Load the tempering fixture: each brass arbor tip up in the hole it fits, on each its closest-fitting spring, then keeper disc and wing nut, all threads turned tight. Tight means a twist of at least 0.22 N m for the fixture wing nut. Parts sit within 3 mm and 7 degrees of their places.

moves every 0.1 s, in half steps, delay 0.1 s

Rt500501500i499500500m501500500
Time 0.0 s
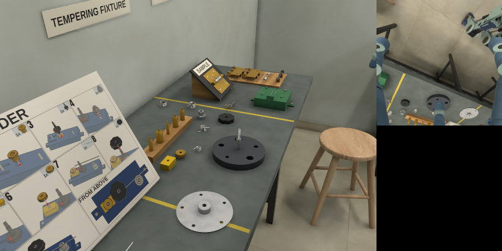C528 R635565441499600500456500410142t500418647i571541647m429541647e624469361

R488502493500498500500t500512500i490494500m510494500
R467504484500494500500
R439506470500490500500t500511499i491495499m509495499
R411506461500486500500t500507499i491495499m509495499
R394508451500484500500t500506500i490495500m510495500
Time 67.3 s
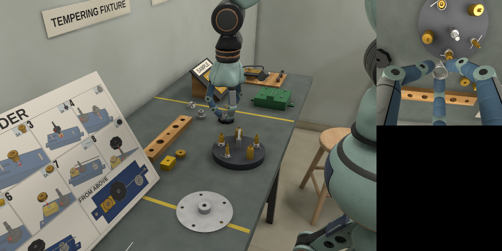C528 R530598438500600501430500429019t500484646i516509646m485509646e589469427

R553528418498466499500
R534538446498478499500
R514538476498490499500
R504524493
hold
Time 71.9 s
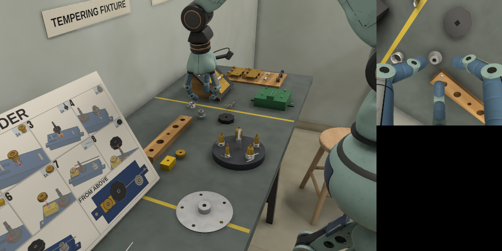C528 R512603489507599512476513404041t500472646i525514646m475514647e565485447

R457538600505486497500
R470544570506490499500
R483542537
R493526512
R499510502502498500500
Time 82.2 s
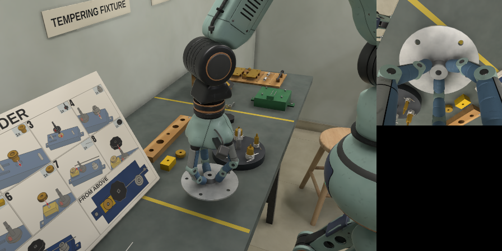C528 R514605391500600500404500527023t500480646i516510646m483509646e568478413

R550472607501442498500
R553476608502442500500
R553478608502442500500
R550484605502442500500
R545496594501448498500
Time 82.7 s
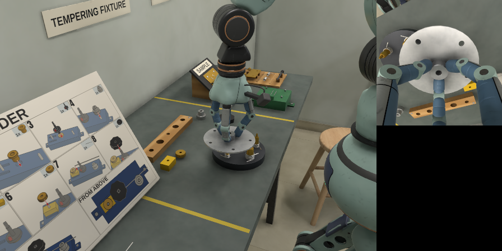C528 R528596422499600499405499469023t500480646i516510646m483509646e589469425

R531512566501464498500
R515524535502480500500
R506518515i484489491
hold
hold
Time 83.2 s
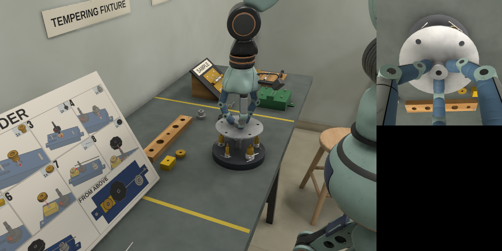C528 R534599434500600499415499448023t500480646i516510646m483509646e589469427

R500500500
R500500500502498500500
R500502500502490500500
R500506498500484500500
R500508498
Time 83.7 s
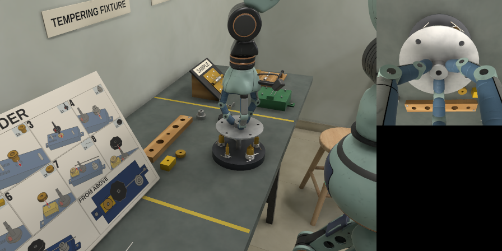C528 R534600434500600500417500444023t500480646i516509646m483509646e588469427

R500508500500496500500
R500514500
R500520500
R500522500
R500524500
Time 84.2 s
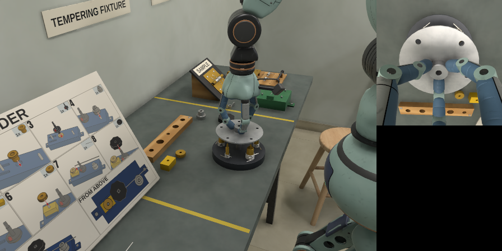C528 R534603434500600500419500441023t500480646i516509646m483509646e585470427

R500522500
R500518500
R500508500
hold
hold
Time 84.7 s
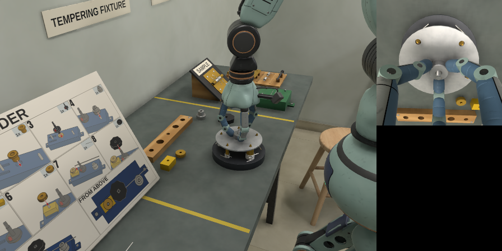C528 R534608434500600500419500441023t500480646i516509646m483509646e580472428

R500502500t500511495i488491493m514493493
Rt500504499i496497498m505497498
Rt500499500i501501500m499500500
Rt500497500i503502500m497501500
Rt500495500i504502500m496502500
Rt500492500i507504500m493504500
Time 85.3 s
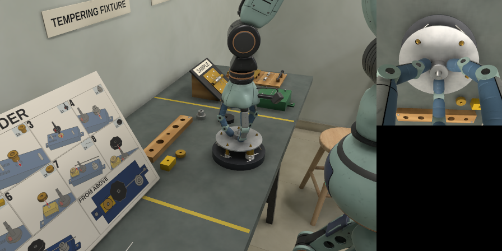C528 R534609434500600500419500441029t500477646i519511646m481510646e580472428

Rt500494500m493505500
Rt500497500m493505500
R500496500
R500476500i501500501m499501501
R501456504t500504501i497498501m503498501
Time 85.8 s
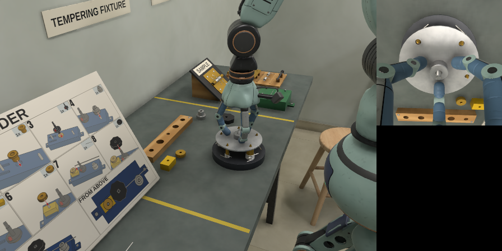C528 R534607434500600500419500441043t500472646i525514646m473516646e582472428

R503448518500498500500t500504500
R502452539500496498500t500504500i496498500m505497500
R501472576500492498500i497498499m503498499
R501496609500488500500t500507498i492495497m508495497
R503512623500486500500t500501500i499500500m502499500
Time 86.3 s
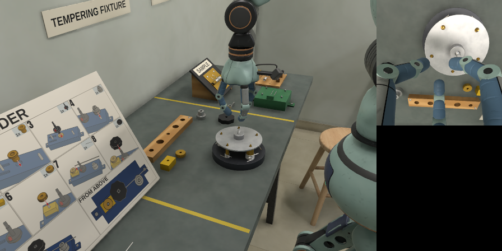C528 R535597446500600500422500437033t500476646i521512646m478513647e590469428

R504520627502486500500t500499501i501501501
R504524629502486500500t500497501
R504524629502486500500
R505524631502486500500
R506526627502486500500
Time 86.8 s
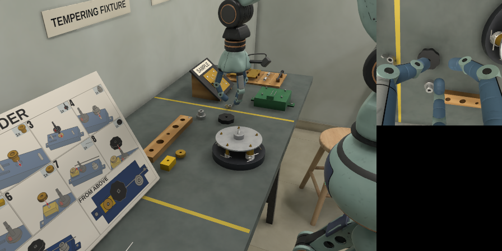C528 R536603484500600499432499427031t500476647i520512647m480512647e580476445

R504536619502488500500
R504546604502490500500
R503548567502492501500
R501544535
R499526511
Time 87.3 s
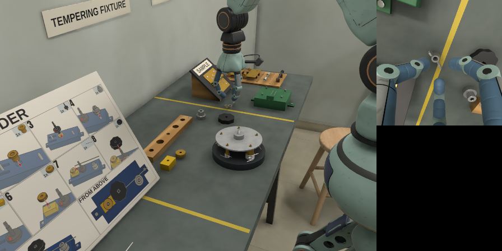C528 R537614506500600499438499421031t500476647i520512647m480512647e573487461

R500510502502500500500
hold
hold
R499516502500496500500
R497532505500492500500t500505500i495497500m504497500
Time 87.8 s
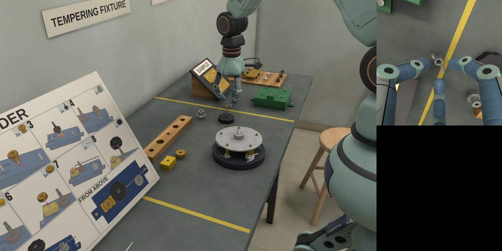C528 R537615507500600500438500421031t500476647i520512647m480512647e573488461

R497536505500494500500
R499530502t500505500m505497500
R500518500t500505500i495497500m505498500
Rt500505500i495497500m505498500
Rt500505500i495497500m505498500
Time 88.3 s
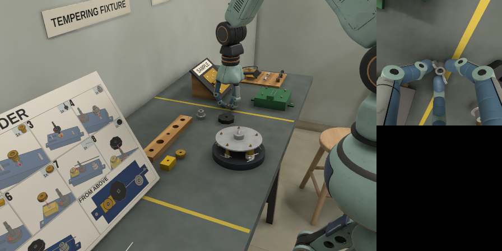C528 R536622508500600500441500419017t500484647i514508647m486508647e570492465

Rt500505500i499499500m505497500
Rt500500499m505497499
Rt500502499i497498499m502499499
R502500500t500505498i492496497m505497497
R501482498t500508497i489494495m507496496
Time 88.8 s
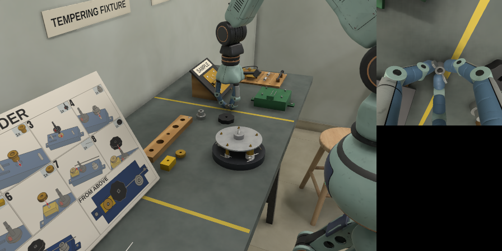C528 R536622508500600500441500419014t500485647i514508648m488507647e570492465

R500458494500496500500t500507497i490494495m508496496
R499432473500484500500
R498422445500468500500
R495434415500452500500
R495454394500440498500
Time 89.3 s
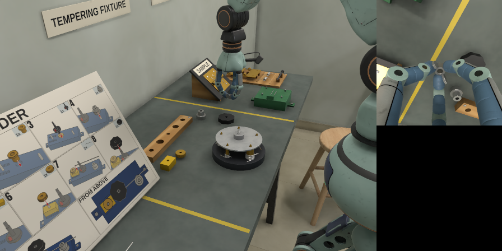C528 R536606496500600500460500408012t500487647i513508647m488506647e577481452

R495470384500432498500
R496476381498430500500
R496478379498430500500
R495480377498430499500
R496480379498432499500
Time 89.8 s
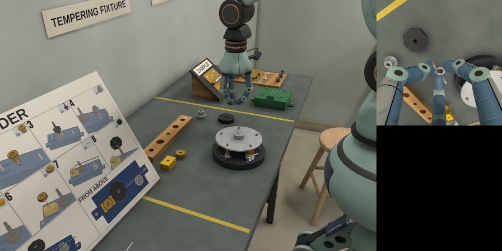C528 R535600467500600501517501402012t500487647i513508647m488506647e583473438

R496482379498432500500
R495490386498434500500
R496500396498440499500m509497496
R496514429498458499500
R496524460498476500500
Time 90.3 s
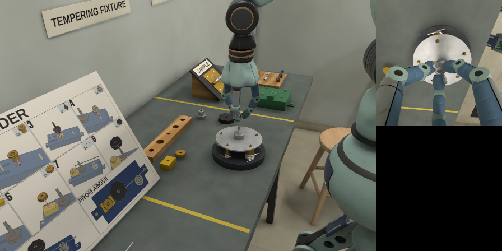C528 R534597437500600501569501428012t500487647i513508647m488507647e590469427

R497520482498490500500
hold
R500500500498500500500
hold
R500500500
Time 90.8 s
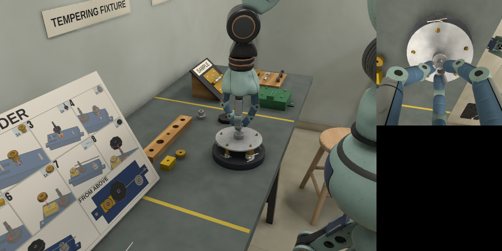C528 R534600434500600500574500433012t500487647i513508647m488507647e587470427

hold
R500502500
R500506500
R500508502
R500510500
R500512500
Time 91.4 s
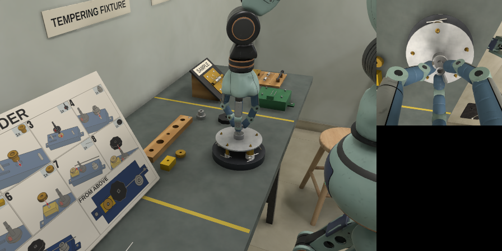C528 R534602434500600500574500433012t500487647i513508647m488507647e586470427

R500514500
hold
hold
hold
R500502500500526500500i489492493m510496495
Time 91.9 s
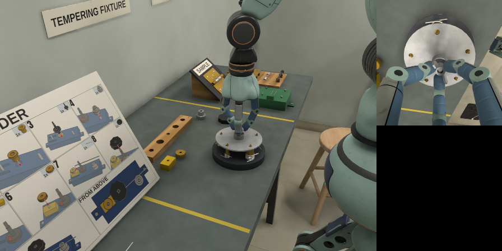C528 R534604434500600500574500433012t500487646i513508647m488507647e585471427

R498502500500558500500t500510495i484489490m515493491
R499502502500586500500t500512494i481488488m517491490
R500500502500608500500i480489488
R500500502500616500500i480490488
R500502502500616500500m515491491
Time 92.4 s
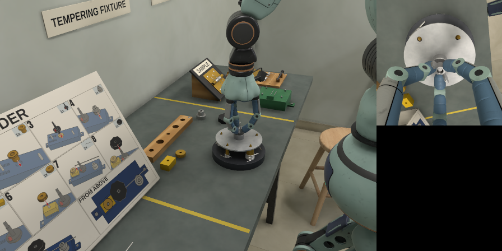C528 R534604434500600500513500401011t500487646i514506647m490507646e584471427

R500500502502614500500
R502500501502612500500t500509496i485493492m511493494
R502502500500596502500t500503499i495497498m504498498
R500500500500578502500t500499500i501500500m499501500
R500498500500546500500t500497500i503501500m498502500
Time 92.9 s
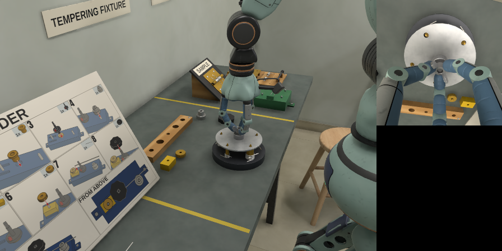C528 R534604435500600500425500434012t500486647i514507647m489507647e585471427

R500496498t500495500i504503500m496503500
R501494498t500483500i513509499m484509500
R501492498500500500500t500480499m485507500
Rt500483499i509506500
R498496500t500496500i503502500m495502500
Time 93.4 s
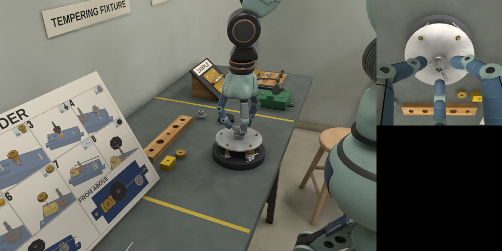C528 R534602434500600500417500445044t500468646i526514647m476514647e586470427

R492498502t500503500
R485500504
R480500501
R479500499
R493500496
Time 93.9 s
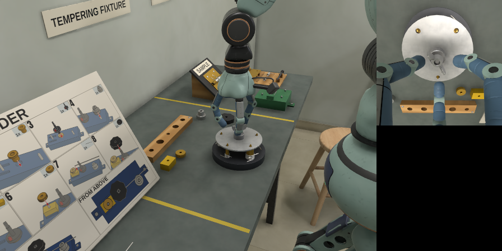C528 R531602435500600500417500444047t500469646i527515647m473515647e584471427

R510500491
R515500480
R513500470
R502500467
R492500467
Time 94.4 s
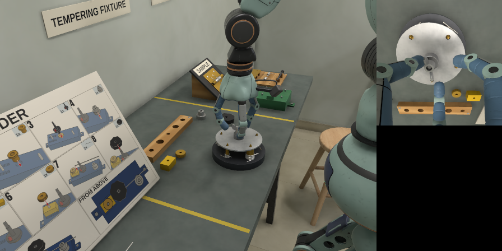C528 R533602430500600500417500444047t500468646i527515647m473515647e585470426

R480500472
R470500481t500503500
R464500495
R467502508t500505500
R472502522t500505499
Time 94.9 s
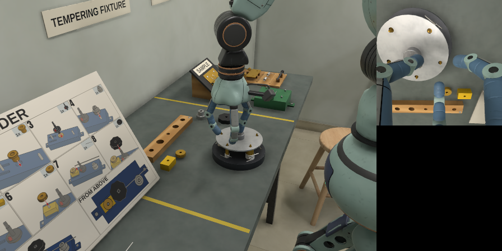C528 R526602425500600500417501444048t500467647i527515647m473515647e581472425

R479500530t500504499
R494500533
R508500531
R515500525t500498501
R515500517t500497501
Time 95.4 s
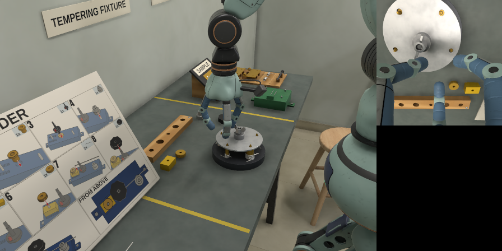C528 R524602433500600500417500445043t500474646i527515647m473515647e580473427

R510502508t500496501
Rt500495501
Rt500494501
Rt500494501
Rt500494501
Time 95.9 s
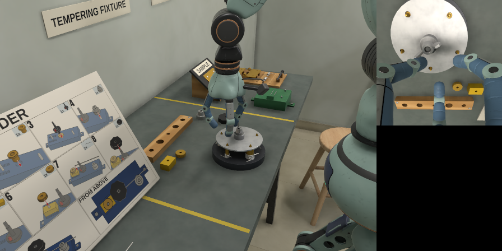C528 R525602434500600500417500444045t500471646i527515647m473515647e580472428

R505500503
R514500507t500495501
R522500505
R530500496
R529500484
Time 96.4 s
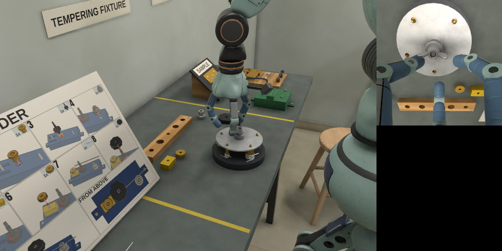C528 R529602435500600500417500444047t500467647i527515647m473515647e582472428

R524500473
R512500468t500499501
R499500465t500501501
R486502469t500503500
R473502476t500504499
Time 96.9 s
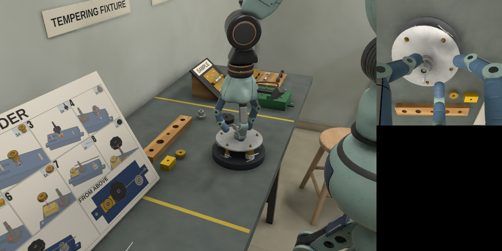C528 R532602427500600500417500444050t500464648i527515647m473515647e585470426

R465500486t500505499
R463500499t500505499
R468500512t500506498
R473500525t500506498
R484500533t500505498
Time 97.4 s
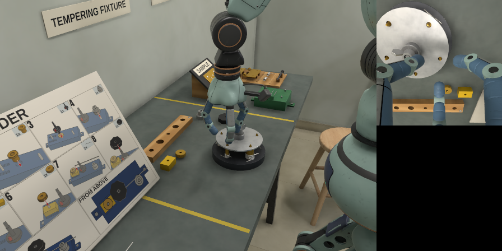C528 R524602427500600500417500444046t500470646i527515647m473515647e579473426

R497500536
R512502532
R525502525t500498501
R531500517t500496502
R534500506t500494502
